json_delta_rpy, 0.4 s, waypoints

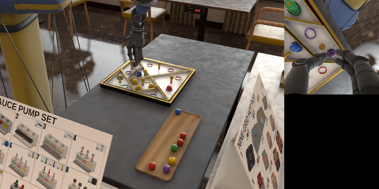R 497 -59 54, -7 18 -98, -45 87 19, 23, tips 0 -25 177, 15 20 178, -15 22 178. Base. Camera 590 -1496 737, -3 85 -53, 100 5 2

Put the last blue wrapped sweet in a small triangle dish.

{"arm": {"position": {"x": 29.1, "y": -58.6, "z": 41.9}, "rotation": {"roll": -0.6, "pitch": 0.0, "yaw": 1.0}, "thumb": {"thumb_x": 0.0, "thumb_y": 1.3, "thumb_z": -0.1}, "index": {"index_x": 0.0, "index_y": 1.0, "index_z": 0.0}, "middle": {"middle_x": 0.0, "middle_y": 0.0, "middle_z": -0.1}}}
